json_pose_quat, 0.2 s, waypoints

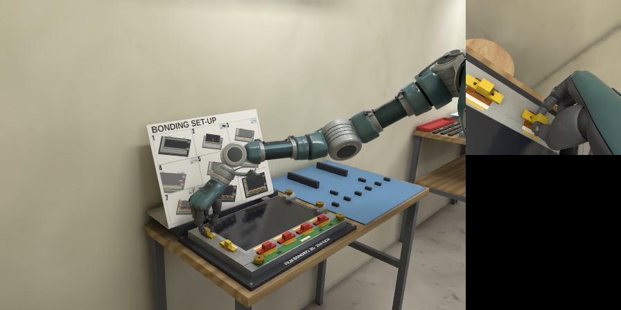R 715 -157 47, 1 0 -100, 79 61 1, 0, tips 15 36 124, 17 56 124, 7 45 63, -10 43 56, -22 42 51. Base. Camera 694 796 565, -5 -95 -30, -100 5 1
{"arm": {"position": [0.715, -0.157, 0.047], "rotation": [0.006, 0.439, 0.898, 0.002], "gripper": 0.000, "thumb": [0.015, 0.036, 0.124], "index": [0.017, 0.056, 0.124], "middle": [0.007, 0.045, 0.063], "ring": [-0.010, 0.043, 0.056], "little": [-0.022, 0.042, 0.051]}, "base": [0.000, 0.000, 0.000]}

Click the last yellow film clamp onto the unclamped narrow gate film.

{"arm": {"position": [0.714, -0.156, 0.050], "rotation": [0.005, 0.439, 0.898, 0.002], "thumb": [0.019, 0.065, 0.111], "index": [0.021, 0.032, 0.111], "little": [-0.021, 0.042, 0.051]}}
